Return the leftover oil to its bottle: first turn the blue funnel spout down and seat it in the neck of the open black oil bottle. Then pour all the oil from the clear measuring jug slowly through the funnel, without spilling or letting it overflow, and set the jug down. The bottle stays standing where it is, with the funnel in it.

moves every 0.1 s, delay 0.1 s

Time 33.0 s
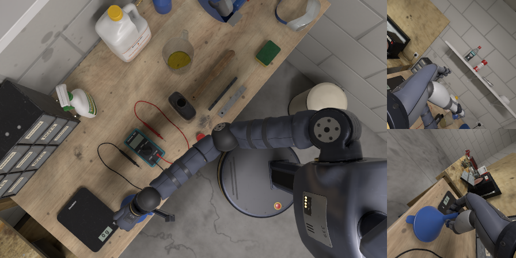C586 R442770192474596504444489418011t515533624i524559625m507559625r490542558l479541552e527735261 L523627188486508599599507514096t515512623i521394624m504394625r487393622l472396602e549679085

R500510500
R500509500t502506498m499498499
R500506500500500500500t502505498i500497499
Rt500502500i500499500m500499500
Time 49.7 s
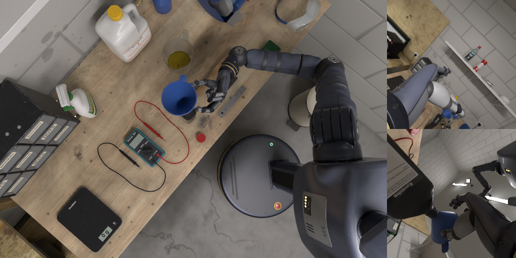C586 R506740295409469473529500404067t515505625i523588626m506588625r490540566l479539559e618738316 L523627188486508599599507514096t515512623i521394624m504394625r487393622l472396602e549679085

R511500507496505495500
R501500507493508493500
R500501509490511491500
R501501510489512490500
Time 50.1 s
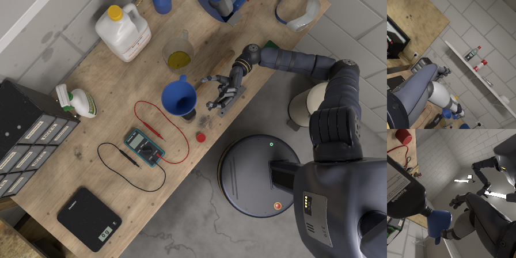C586 R513740300406473481522493403068t515505625i523588626m506588625r490540566l479539559e627736313 L523627188486508599599507514096t515512623i521394624m504394625r487393622l472396602e549679085

R502500510488511490500
R501500511488511490500
R499500512487511490500
R498501512487511491500
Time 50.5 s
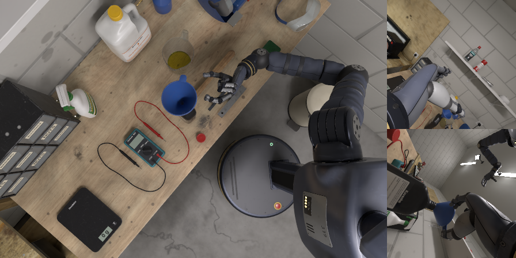C586 R513740305401486501503474403068t515505625i523588626m506588625r490540566l479539559e633735308 L523627188486508599599507514096t515512623i521394624m504394625r487393622l472396602e549679085

R497500512486510492500
R497500512486510492500
R497500513486510493500
R497499513486510493500
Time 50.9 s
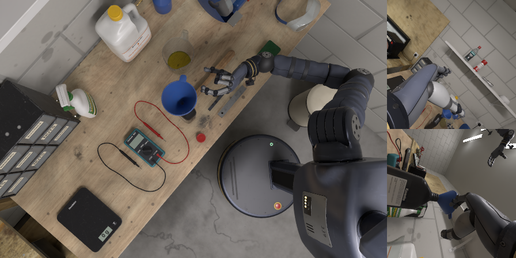C586 R512741310401499515486458410068t515505625i523588626m506588625r490540566l479539559e637734305 L523627188486508599599507514096t515512623i521394624m504394625r487393622l472396602e549679085

R496499513485510493500
R496499513485510494500
R495500513485510495500
R495500513484510495500
